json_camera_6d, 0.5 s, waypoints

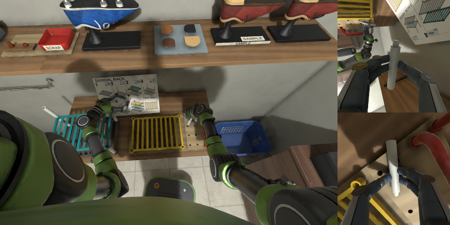R 159 46 1055, 8 35 93, 89 39 -22, 11, tips 0 -12 142, 12 15 145, -12 16 145. L -245 -68 836, 86 -28 42, -39 -90 19, 13, tips 0 15 144, 12 -15 145, -12 -15 145. Base. Camera 984, 0 -49 -87
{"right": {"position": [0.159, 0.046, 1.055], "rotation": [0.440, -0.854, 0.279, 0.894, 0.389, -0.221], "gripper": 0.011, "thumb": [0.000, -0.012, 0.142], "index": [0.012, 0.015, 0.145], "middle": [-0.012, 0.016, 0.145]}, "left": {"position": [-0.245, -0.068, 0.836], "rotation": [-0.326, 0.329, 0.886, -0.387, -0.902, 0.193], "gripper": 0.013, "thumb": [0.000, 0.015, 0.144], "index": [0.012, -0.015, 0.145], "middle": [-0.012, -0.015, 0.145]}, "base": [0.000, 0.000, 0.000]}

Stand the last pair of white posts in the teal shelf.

{"right": {"position": [0.158, 0.028, 1.023], "rotation": [0.442, -0.851, 0.283, 0.894, 0.392, -0.216], "gripper": 0.000, "thumb": [0.000, 0.024, 0.117], "index": [0.012, -0.019, 0.126], "middle": [-0.012, -0.019, 0.126]}, "left": {"position": [-0.249, -0.067, 0.835], "rotation": [-0.312, 0.336, 0.889, -0.399, -0.895, 0.198], "gripper": 0.000, "thumb": [0.000, -0.022, 0.121], "index": [0.012, 0.020, 0.124], "middle": [-0.012, 0.020, 0.124]}, "base": [0.000, 0.000, 0.000]}
